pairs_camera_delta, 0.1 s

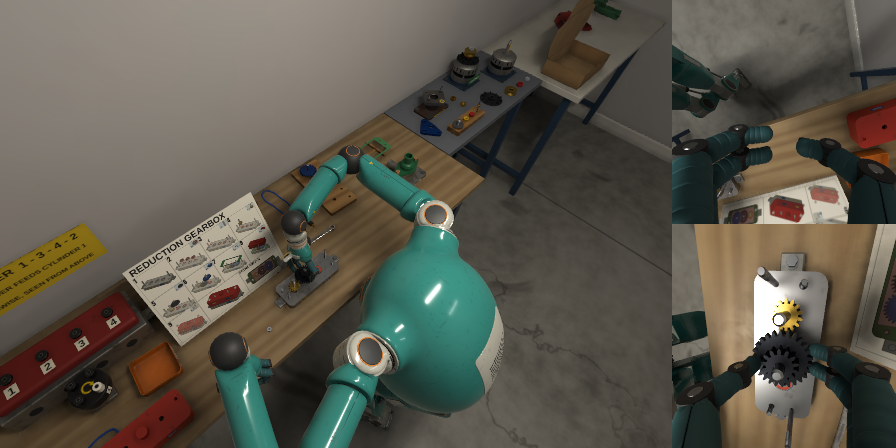R -105 157 1277, 7 69 72, -76 -43 48, 51, tips 0 -34 145, 12 35 146, -12 35 147. L -212 385 947, -1 59 81, -93 29 -22, 22, tips 0 20 129, 12 -19 130, -12 -19 130. Base. Camera 1195, 2 -59 -81

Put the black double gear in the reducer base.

R: position x=+1 y=+0 z=+2 rotation rx=+0.5 ry=+0.3 rz=+0.4 grip=-15 thumb thumb_x=+0 thumb_y=+27 thumb_z=-9 index index_x=+0 index_y=-20 index_z=-4 middle middle_x=+0 middle_y=-20 middle_z=-4 | L: position x=+0 y=+0 z=+0 rotation rx=+0.0 ry=+0.0 rz=+0.2 grip=+1 thumb thumb_x=+0 thumb_y=-1 thumb_z=+0 index index_x=+0 index_y=+0 index_z=+0 middle middle_x=+0 middle_y=+0 middle_z=+0 | base forward=+0 left=+0 turn_left=+0.0
